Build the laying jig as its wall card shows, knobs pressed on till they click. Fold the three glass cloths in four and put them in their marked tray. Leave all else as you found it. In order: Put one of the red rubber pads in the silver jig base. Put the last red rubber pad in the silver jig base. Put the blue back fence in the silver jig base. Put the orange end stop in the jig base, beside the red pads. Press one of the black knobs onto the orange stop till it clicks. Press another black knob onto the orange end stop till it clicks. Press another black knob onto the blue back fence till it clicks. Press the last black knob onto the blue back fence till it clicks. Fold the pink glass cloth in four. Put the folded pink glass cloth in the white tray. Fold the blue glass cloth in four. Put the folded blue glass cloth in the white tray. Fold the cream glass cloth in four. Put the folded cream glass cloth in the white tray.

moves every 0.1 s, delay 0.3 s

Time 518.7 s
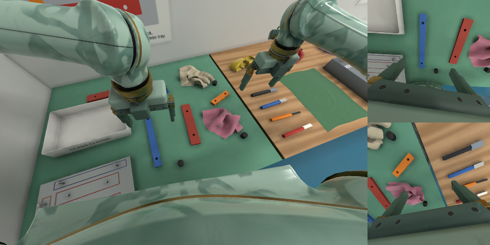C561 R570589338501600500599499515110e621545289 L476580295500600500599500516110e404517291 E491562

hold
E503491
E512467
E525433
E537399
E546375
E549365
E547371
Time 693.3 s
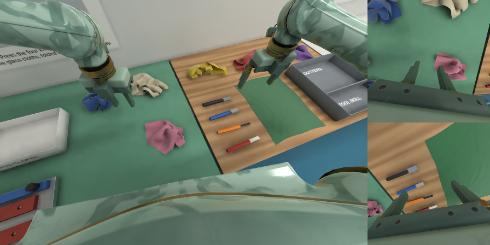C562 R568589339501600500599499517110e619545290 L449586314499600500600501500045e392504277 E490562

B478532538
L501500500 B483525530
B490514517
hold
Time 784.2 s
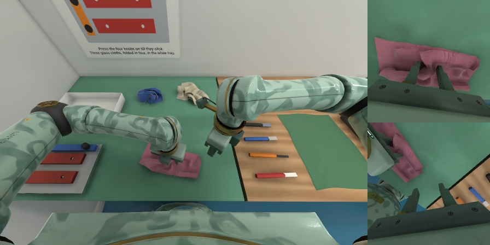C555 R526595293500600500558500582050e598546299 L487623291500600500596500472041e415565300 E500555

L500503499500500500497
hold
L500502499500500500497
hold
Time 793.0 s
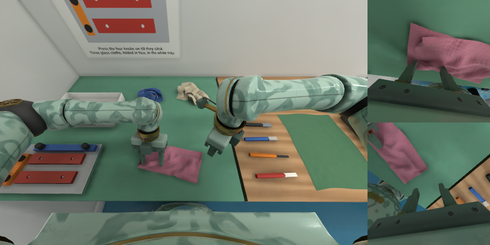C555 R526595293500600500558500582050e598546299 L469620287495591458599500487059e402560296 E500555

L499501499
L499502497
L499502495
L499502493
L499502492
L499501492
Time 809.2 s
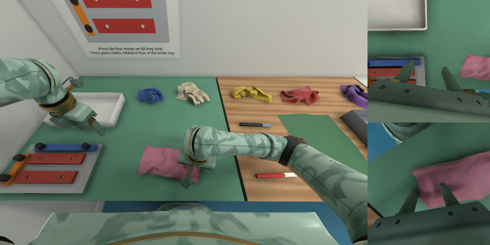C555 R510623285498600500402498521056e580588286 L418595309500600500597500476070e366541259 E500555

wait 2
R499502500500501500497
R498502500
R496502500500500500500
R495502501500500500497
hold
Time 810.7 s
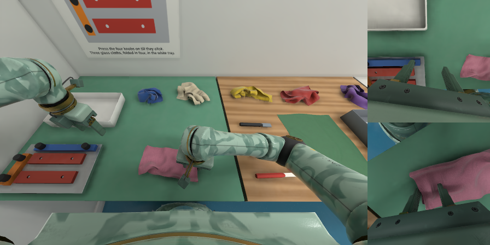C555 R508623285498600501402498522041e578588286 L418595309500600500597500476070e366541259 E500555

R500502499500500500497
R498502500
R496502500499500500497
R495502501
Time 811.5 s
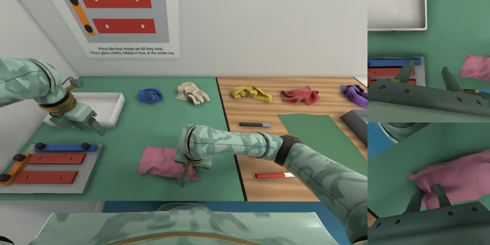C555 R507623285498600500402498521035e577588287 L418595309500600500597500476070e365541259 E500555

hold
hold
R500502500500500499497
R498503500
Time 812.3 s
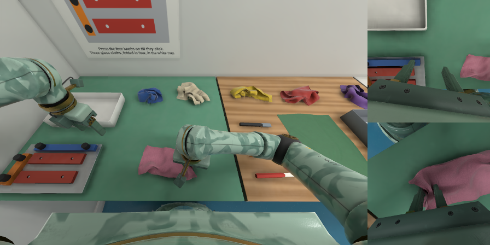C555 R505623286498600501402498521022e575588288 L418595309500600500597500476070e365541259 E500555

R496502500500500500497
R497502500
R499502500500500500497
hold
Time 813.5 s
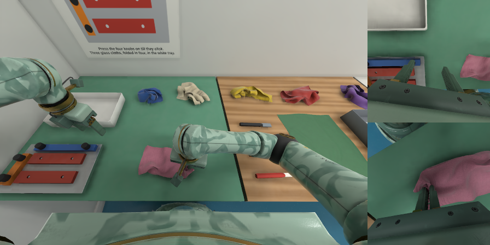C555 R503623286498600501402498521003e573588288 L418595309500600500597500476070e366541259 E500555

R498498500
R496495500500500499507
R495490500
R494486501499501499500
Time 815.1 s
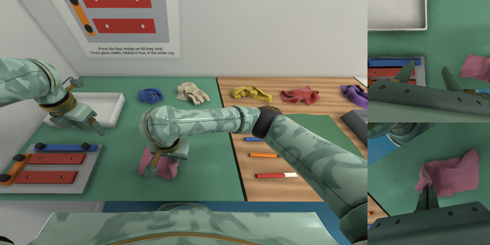C555 R491610288509600497402509520003e557571301 L418595309500600500597500476070e366541259 E500555

R486501501499500494500e477484503
R486501502499499494500e477482502
R487502502499499494500e477487499
R487503502499499494500e477493496
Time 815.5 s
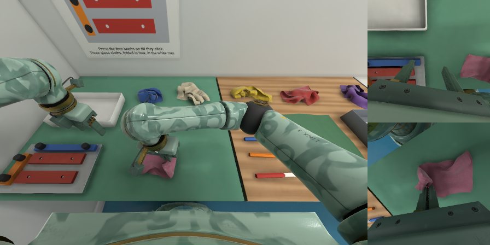C555 R485610289518598497403518519003e547567302 L418595309500600500597500476070e366541259 E500555

R488506501499500494500e478497494
R489507502499500494500e478498493
R489508501499500493500e478500492
R490509501499500494500e478501491
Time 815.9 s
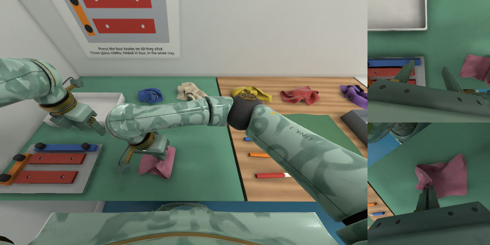C555 R480611290526597495405526517003e538561302 L418596309500600500597500476070e366541259 E500555

R490510501499500494500
R491508501499500494500e480505488
R494507500499500495500e485516485
R496505501e491520486
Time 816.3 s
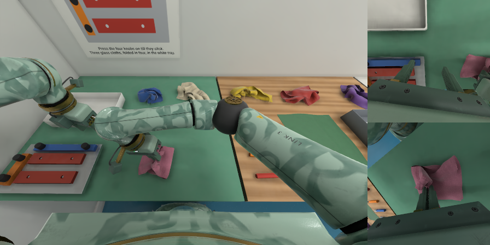C555 R475615291536593493409537517003e528561298 L418595309500600500597500476070e366541259 E500555

Re496513492
hold
hold
hold
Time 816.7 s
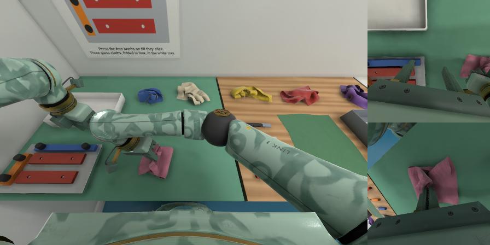C555 R473618291542591491411542516003e522566293 L418596309500600500597500476070e366541259 E500555

R500500499500500499500
hold
hold
hold
hold
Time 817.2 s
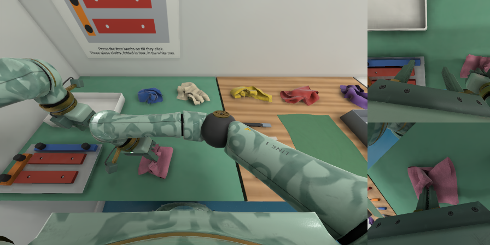C555 R473618291542590492411543516003e522566292 L418596309500600500597500476070e366541259 E500555

R501499500500500500540
R500499500500500500540
R500500500500500500540
R500500499500500500513
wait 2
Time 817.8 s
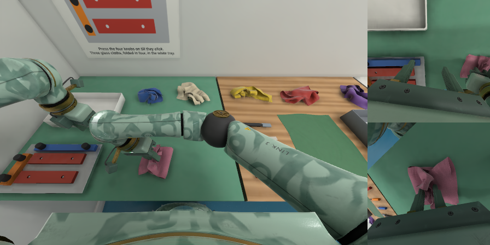C555 R473618291542590492411543516021e522566292 L418596309500600500597500476070e366541259 E500555

hold
R499499500501500501500
R497498500501500502500
R496497500501500503500
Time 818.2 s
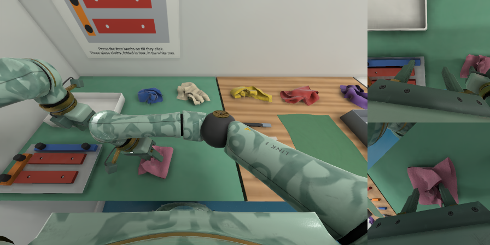C555 R473618291542590492411543516050e521566292 L418596309500600500597500476070e366541259 E500555

R495496501501500504500
R495497501501499504500e502500502
R496498500500499503500e502498503
R498499500500500502500e501498502
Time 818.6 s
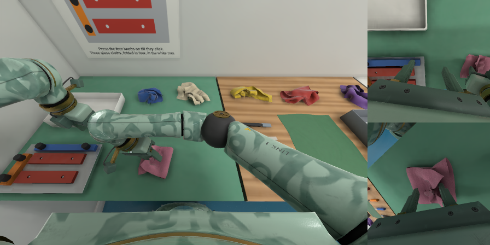C555 R471617292539592493410540517050e522567292 L418596309500600500597500476070e366541259 E500555

R499499500
hold
hold
hold
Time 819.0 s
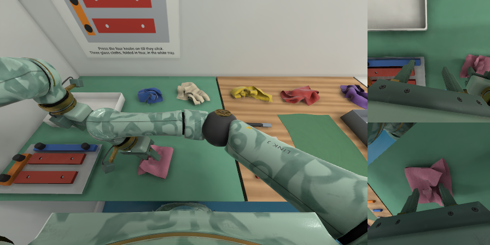C555 R470616292536593494408536517050e522566293 L418595309500600500597500476070e366541259 E500555

R500500500501500502500
R500501501501500505500e508505503
R499502502501500508500e513507504
R498503503502500510500e517508505
R498504503502500512500e518509504
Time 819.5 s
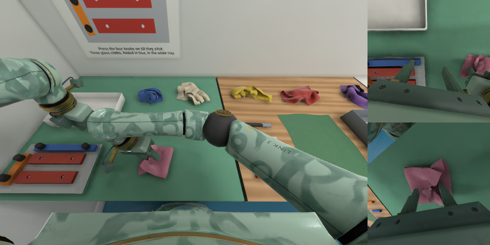C555 R470617292534594494408534517050e523566293 L418595309500600500597500476070e366541259 E500555

R498504503502500511500
R496502503502500510500
R494502503501500508500
R490501503501500506500
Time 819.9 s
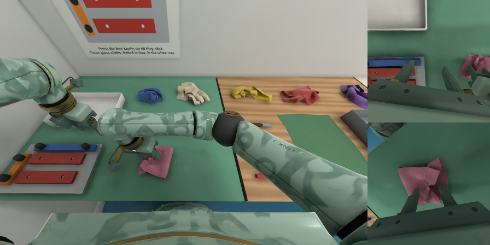C555 R469618293519598497404520517050e529570295 L418595309500600500597500476070e366541259 E500555

R488501502
R486500501500500502500
R486500502500500502500
R487500502501500502500
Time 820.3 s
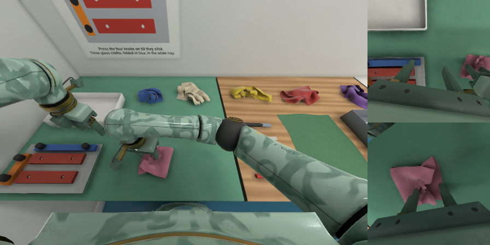C555 R466619295509600498402509518050e532575294 L418596309500600500597500476070e366541259 E500555

R487500502501500502500
R486500502501500502500
R486500501501500502500
R488498501501500502500
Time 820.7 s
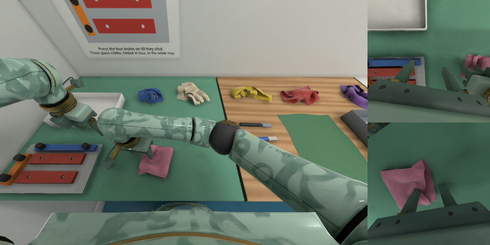C555 R460619296507600499402507518050e528575291 L418596309500600500597500476070e366541259 E500555

R489496502500500503500
R492492501e495500498
R496489501501500502500e498499500
R497487500501500502500
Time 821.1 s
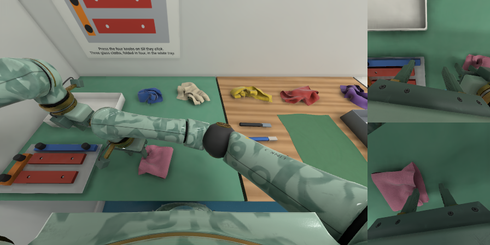C555 R454619296505600499402505518050e523574289 L418596309500600500597500476070e366541259 E500555

R498486500501500502500
R498489499
R499492500500500501500e501492506
hold
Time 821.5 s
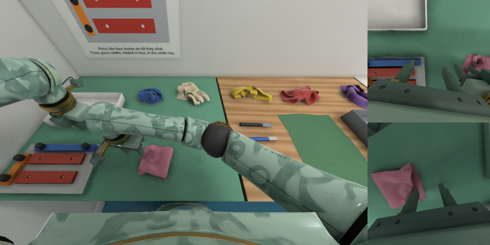C555 R452615297501600500402501518050e522573289 L418595309500600500597500476070e366541259 E500555

hold
hold
R500499500
hold
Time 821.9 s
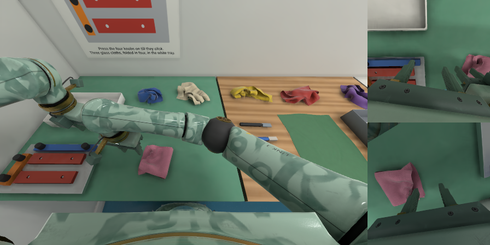C555 R452612297500600500402500518050e522570291 L418595309500600500597500476070e366541259 E500555

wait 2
R507496501500502500500 L505501497500500500472
R515492502500505500500 L511502495
R525487504500508500500 L517503493
R531484505500509500500 L522504492
R534483506500510500500 L524505492
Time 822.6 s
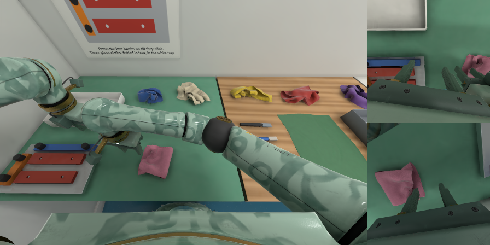C555 R453611297500600500402500519050e523570291 L419596309500600500597500476061e366541259 E500555

R535483506499511499500 L525504493499499500500
R535484506499511499500 L525504494
R534486507499512499500e533487512 L525504494
R535488507500515500500e534489510 L525504493500499500500
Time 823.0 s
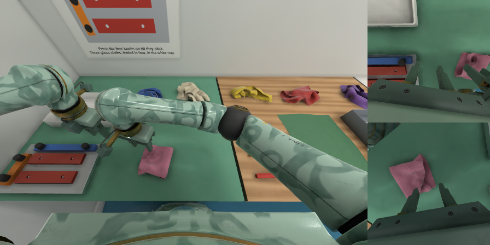C555 R462606299499600501404499529050e535566299 L426597306500600500597500476042e368542264 E500555

R535489507500517500500e535488509 L525504493
R535491507499518499500e534487507 L524505494
R535493508499519499500 L524505495
R535493508499519499500 L525505494500499500500
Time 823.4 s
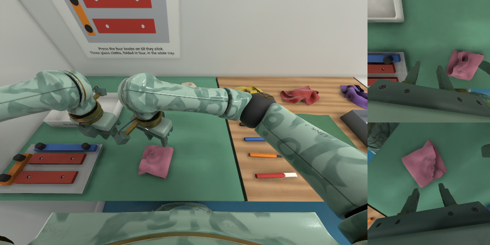C555 R479599302499600501412499548050e549561304 L438600303500600500597500477042e372544272 E500555

R534493507499519499500 L525505493
R534493507499519499500 L524505493
R533494508500518500500 L524506493
R531495507500518500500e531494495 L523507494500499499500
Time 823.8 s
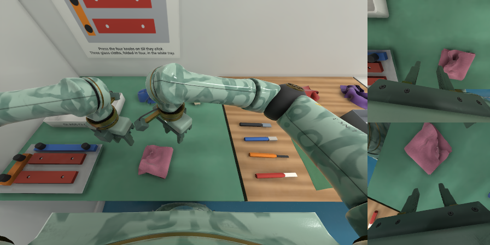C555 R493596305499600500428499569050e564556307 L448602301499600500598501478042e379546280 E500555

R529495507500519499500e528494495 L523508494
R526496507499518499500 L522509493
R524497507499518500500 L522509493
R524497507500519500500 L523510493
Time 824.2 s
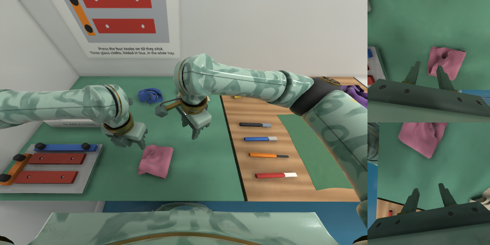C555 R507594308499600501449499586050e578552305 L458605298500600500598500479042e386548288 E500555

R524497507500519499500 L523510493500499500500
R523498507500518499500 L523510493
R523498507500518500500 L522510493
R523497507500518500500 L522510493e523512509
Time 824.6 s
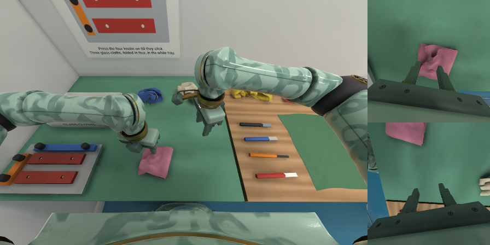C555 R518592311499600500475500597050e589548302 L467609295500600500598500479042e395551294 E500555

R523497506500518500500 L522510493e522513507
R518498505499514499500 L518508495
R513498503500510500500 L513506496
R506499501500506500500 L506503498
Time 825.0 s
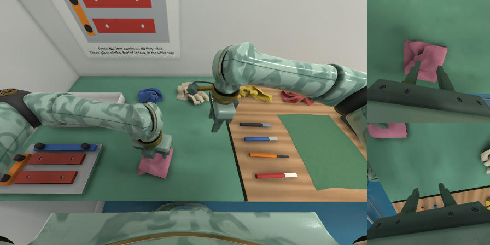C555 R527591314499600500502500600050e598545299 L477613292499600499598500480042e405555299 E500555

R502499500
hold
hold
hold
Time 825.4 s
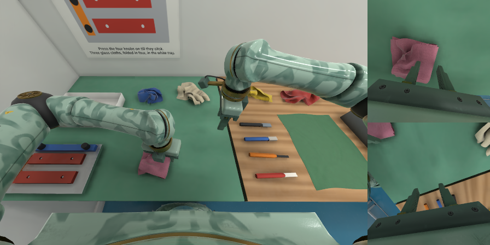C555 R533591316499600500518500598050e602544296 L483616291500600499598500480042e411558301 E500555

L500501499
L500504499501499501500
L499507499
L499508499500500501500
L499509499
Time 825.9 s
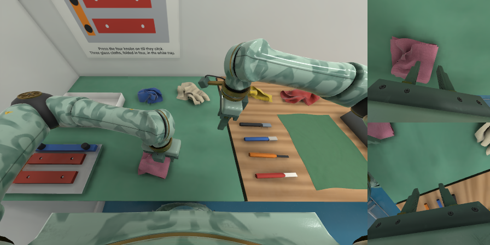C555 R533591316500600500518500598050e602544296 L483616291500600499598500480042e411558301 E500555

L500509499500500501500
L500507499501500501500
L500504499
L499502499
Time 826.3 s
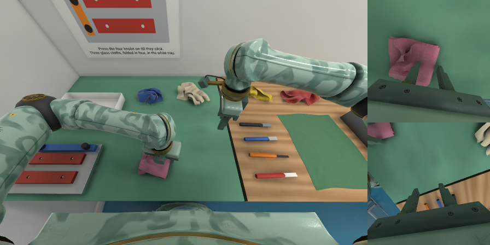C555 R533591316500600500518500598050e602544296 L482620291498600500598502481042e411560300 E500555

hold
L500500500
hold
hold
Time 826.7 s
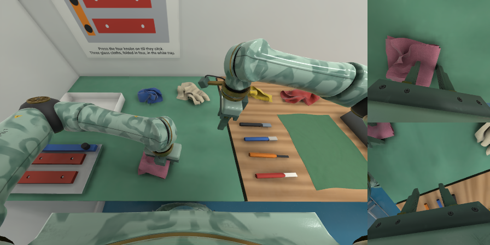C555 R533591316500600500518500598050e602544296 L482622290497600500598503481042e412562300 E500555

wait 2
L500501499
L500502499
L500503500
L500502500
L500502499
hold
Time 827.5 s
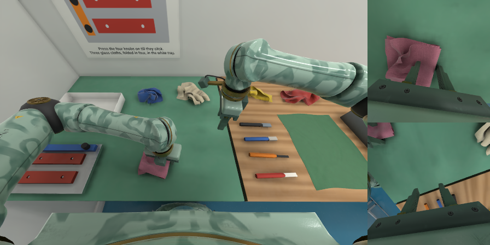C555 R533591316500600500518500598050e602544296 L482623290498600500598503481042e412562300 E500555

L499502500
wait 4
L499502500500500500497
L497502500
L496501500500500500497
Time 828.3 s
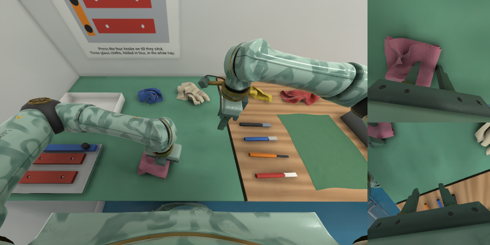C555 R533591316500600500518500598050e602544296 L482623291497600501598503481042e412562300 E500555

L496501500
L496501500499500500497
hold
L499502500500500500497
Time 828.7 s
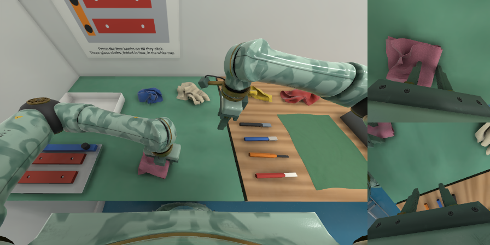C555 R533591316500600500518500598050e602544296 L481623291497600501598503481036e411562300 E500555

hold
L499501500500500500497
L498501500
L497502500500500500497
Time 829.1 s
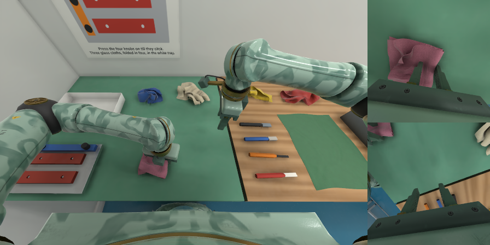C555 R533591316500600500518500598050e602544296 L481623291497600500598503481031e411562300 E500555

L495502501
L494502501500500500497
R500500500 L494502501
L494502501500500500497
